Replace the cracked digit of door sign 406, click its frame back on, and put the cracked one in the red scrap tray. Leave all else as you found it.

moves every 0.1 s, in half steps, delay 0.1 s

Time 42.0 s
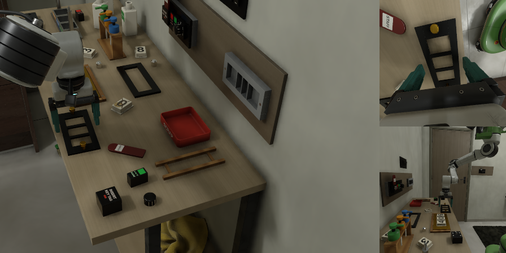C538 R431688483500600500407500463094e435589407

R500516500
R500508500
R500506500
hold
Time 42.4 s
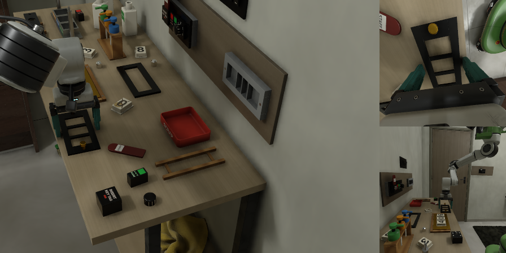C538 R431691483500600500407500464094e434592407

hold
R497498501500500500460
R498498499500500500460
R500498500500500500460
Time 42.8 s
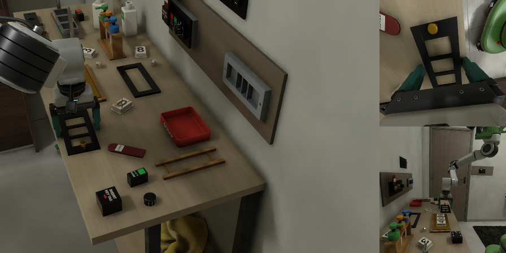C538 R431691483500600500407500464094e434592407

hold
hold
R500500500500500500460
R500500500500500500490
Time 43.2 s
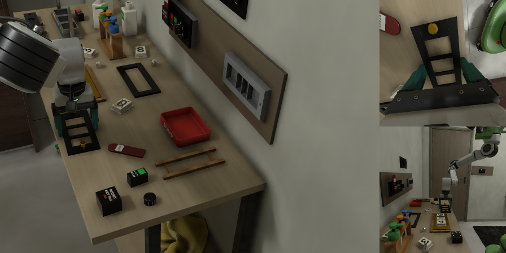C538 R431691483500600500407499464083e434592407

R500500500500500500490
R500498500500500500490
R500488500
R499474506
R494458524500498500500e515474515
R491450545e521472537
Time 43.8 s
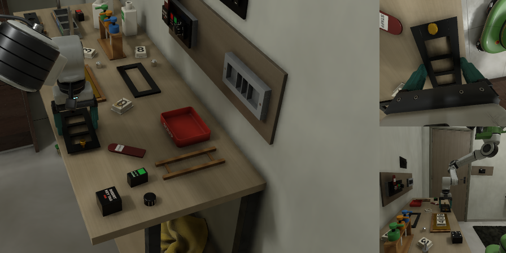C538 R431689483500600500407500464083e435591407

R486454572500498500500e524484561
R481468592500498500500e522500580
R478482602500496500500e517512594
R479490605e511514600
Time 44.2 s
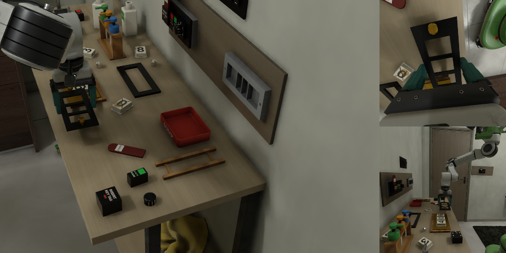C538 R428680497500600500407499462083e439587419

R478496607500498500500e504518600
R479500605500498500500e499516602
R478504602501496498500e494514599
R478506598503496499500e488514594
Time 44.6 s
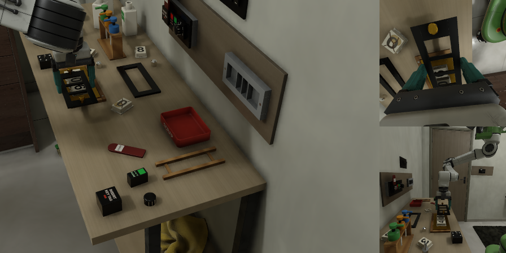C538 R424679519499600499408499461083e440591441

R484508580e486512576
R489510558
R494514531500498500500
R498514512
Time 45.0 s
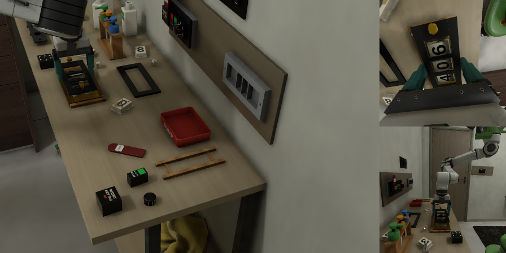C538 R420681536500600500409500459083e437593457

R499510502
hold
R501502498
hold
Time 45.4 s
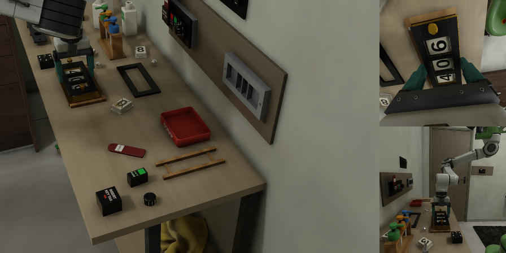C538 R420684538500600500409499458083e436595459

hold
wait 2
R498498499500502500500
R498500499
R498502499
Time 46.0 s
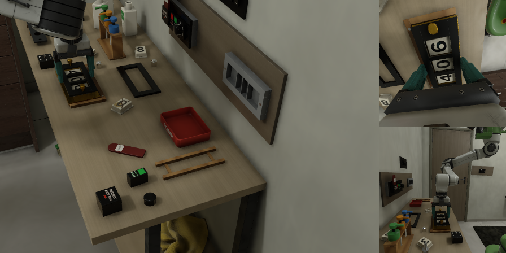C538 R420684538500600500409499459083e436595459

R498504499
R500504500
R500504500
R500506500
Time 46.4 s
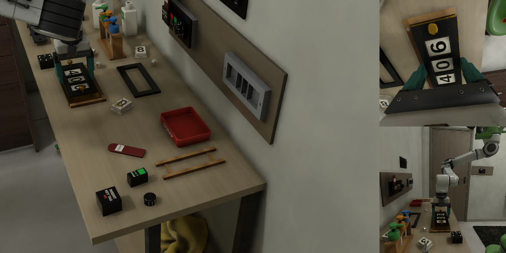C538 R420685538500600500409499459083e436596459

R498506499
hold
hold
hold
R500506500
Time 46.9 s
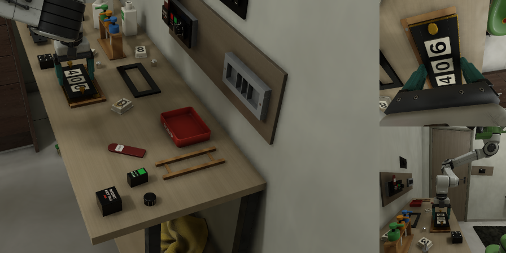C538 R420686538500600500409499459083e436596459

R500514500
R500518500
R500516500
R500520500
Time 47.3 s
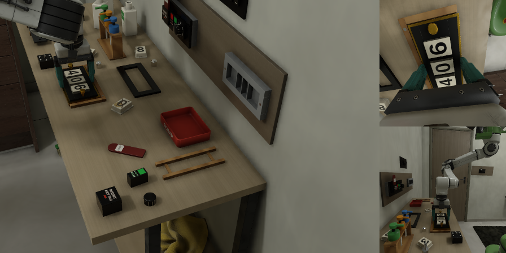C538 R420688538500600500409499459083e435598459

R498526499
R498530499
R499532497
hold
hold
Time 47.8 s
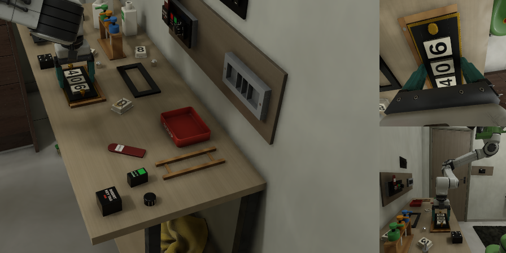C538 R420688538500600500409499459083e435598460

R499522497
R499514497
R498504499
R498498499e502494501
R498496499e502492501
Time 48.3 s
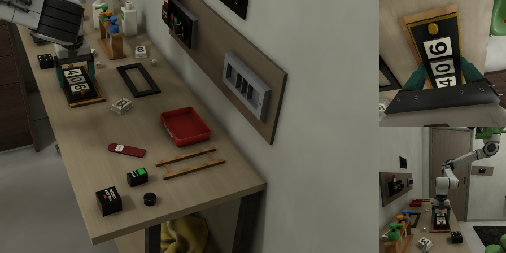C538 R420688538499600500409499459083e435598459

Re502494501
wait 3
R500496500500502500511
hold
hold
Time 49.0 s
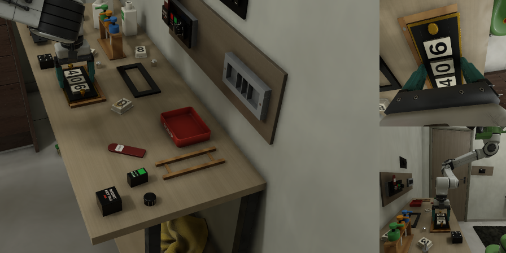C538 R420688538499600500409499459083e435597460

hold
hold
hold
R498494499500500500500
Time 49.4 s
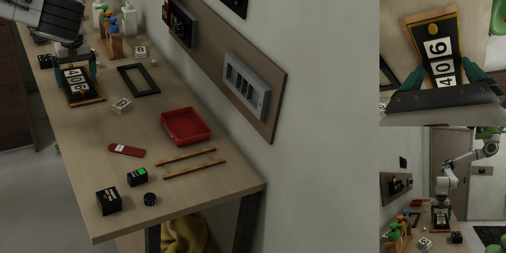C538 R420688538500600500409499459094e435597460

R498482499
R508468493498494499476
R525458484496486498500
R545460468493478496500
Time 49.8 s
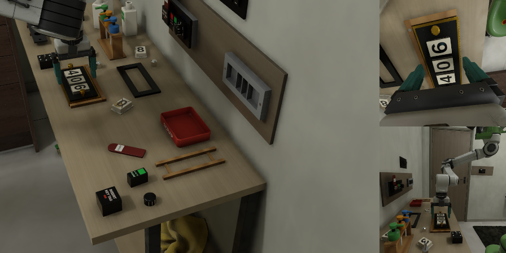C538 R421683537500600499410500457094e436595459

R568470451491472495500
R584482439491468495500e520454459
R590492435492468493500e518456459
R591498438490468492500
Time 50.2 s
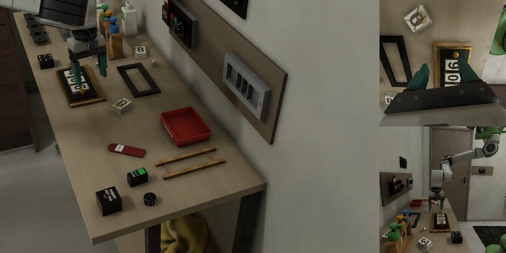C538 R436678526504600494421500439070e441586452

R588504439490468492500
R579510447493472492500
R560516457497478494500
R540518472497484496500
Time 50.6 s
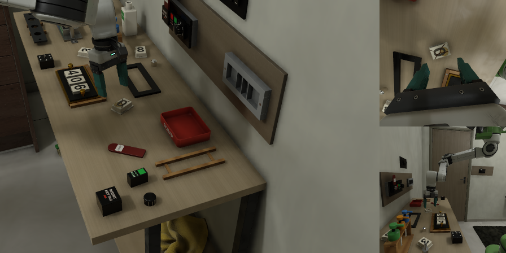C538 R453679515511599490436500423070e443581445

R522518485497490496500
R510514494499494497500
R501508498
R500504500
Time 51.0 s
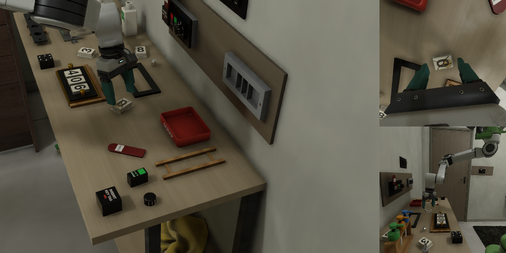C538 R458683512514599490442500419070e442582443

hold
hold
hold
R498512499498498499500
R497524501
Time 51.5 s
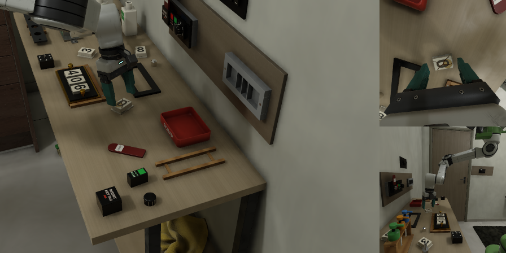C538 R458683512514599490442500419070e442583443

R499528502e496512511
R502522501
R500516500
R498508499
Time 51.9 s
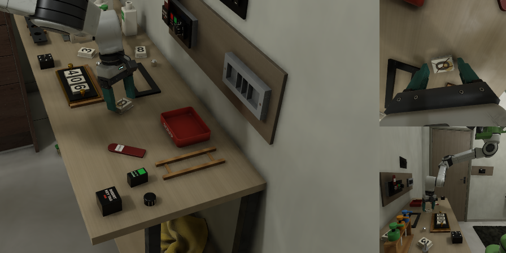C538 R458688512514598490442500418070e442585445

R500502500
R500500500
R500500500500500500493
hold
hold
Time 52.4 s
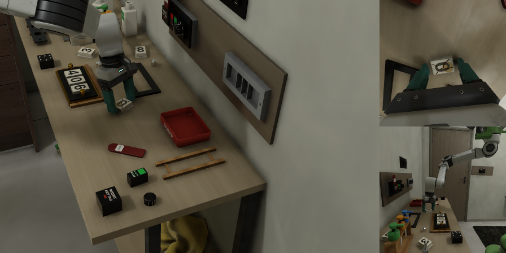C538 R458690512514598490442500418070e441586445

hold
R500498500500500500493
hold
R500498500500500500493
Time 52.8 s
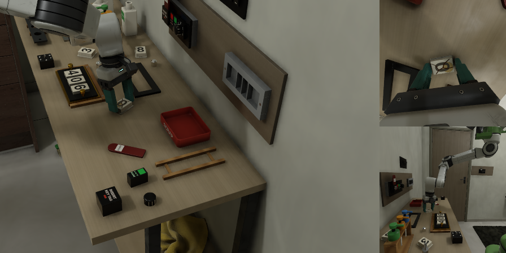C538 R458690512514598490442500418056e441586445

hold
R500500500500500500493
hold
R498498499500500500493
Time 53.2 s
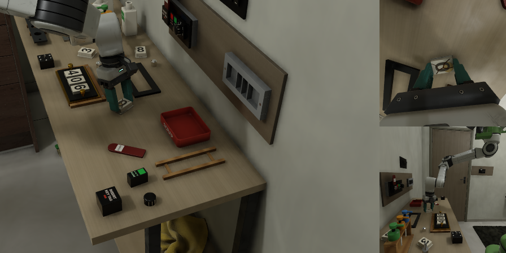C538 R458689512514598490442500418049e441586445

R500486500500500500504
R504470497500502500500
R522450489500508500500
R545440477500514500500
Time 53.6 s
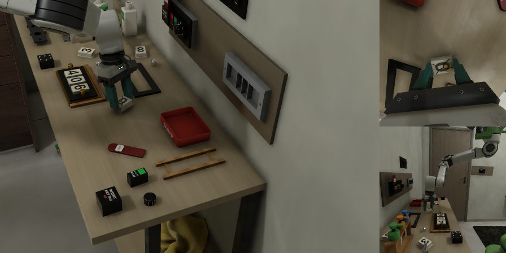C538 R458687512514598490442500419049e442584444

R570448463500518500500e508462473
R588466452500520500500e505472478
R599480449500520500500
R601490448500520500500
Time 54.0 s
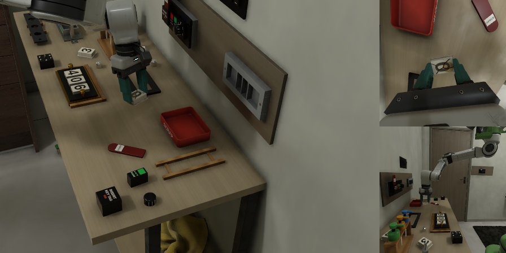C538 R471677505513598488432500426049e443577439

R601500448500520500500
R599502449498520499500
R583506457499516497500e500512521
R566506468499512497500
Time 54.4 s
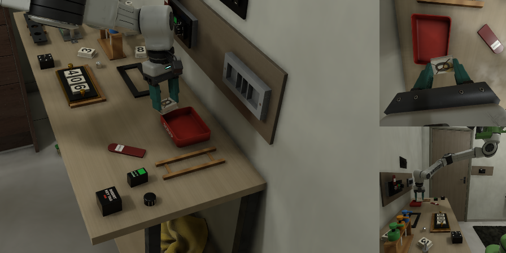C538 R493676494510598486422499437049e443580439

R544506478501508498500
R524506486
R510506494500502500500
R503506499
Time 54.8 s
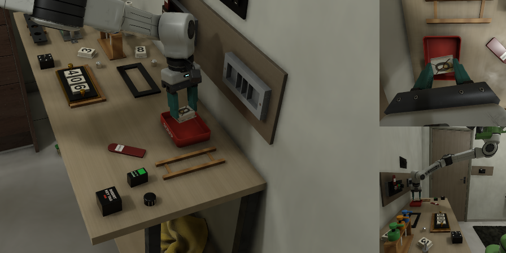C538 R503678489510598486418500442049e443582442

hold
R500500500
hold
hold
hold
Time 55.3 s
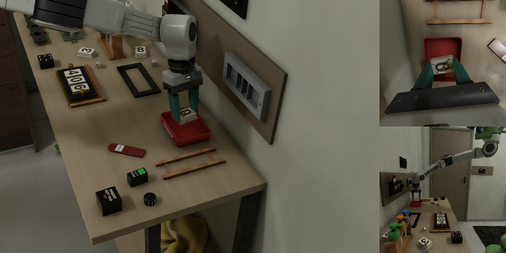C538 R504678488510598485418500443049e442583443

R501516498
R501532498
R500542500
R500540500
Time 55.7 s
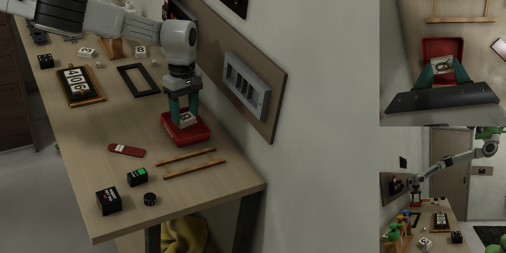C538 R504683488510598485418500443049e442586444

R500530500
R501516498
R500506500
hold
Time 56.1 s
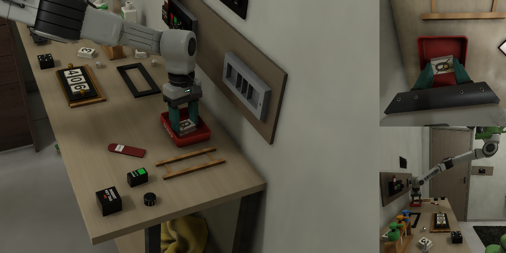C538 R504689488510598485418500443049e440591447

hold
hold
R500500500500500500510
R500500500500500500508
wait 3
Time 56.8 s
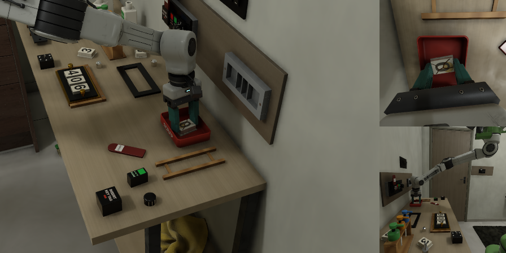C538 R504689488510598485418500443056e440591447

hold
R498490499
R498476499
R498450499500502500537e512460477
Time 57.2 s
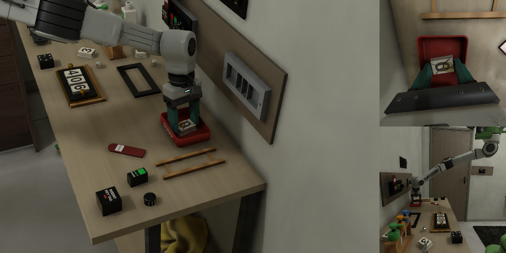C538 R504687488510598485418500443057e440589446

R495424497e516438463
R483406493500500500500e516426445
R463406489e511424431
R455426487e505438437
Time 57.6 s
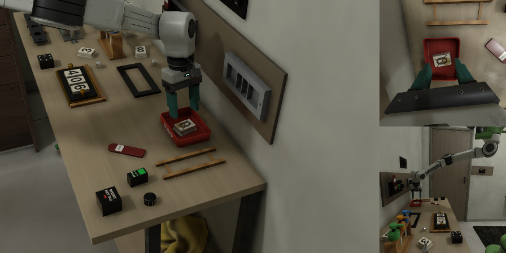C538 R501671487510598485418500443062e444575435

R461452488e500456454
R474478493
R489490496
hold
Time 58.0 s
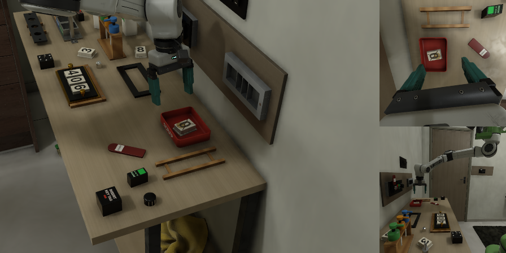C538 R494662485510598485418500443094e444569429

hold
hold
hold
hold
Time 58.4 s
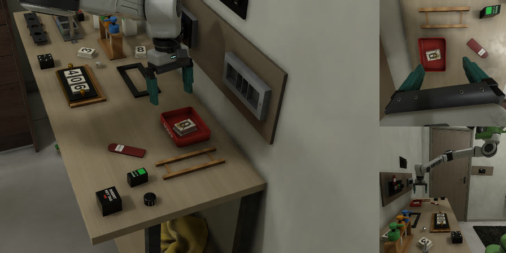C538 R494662485510598485418500443094e444569429

hold
hold
R500500500
hold
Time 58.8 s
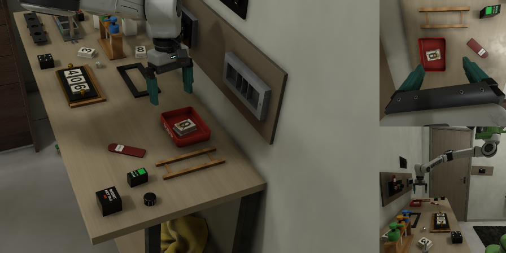C538 R494662485510598485418500443094e444569429

done
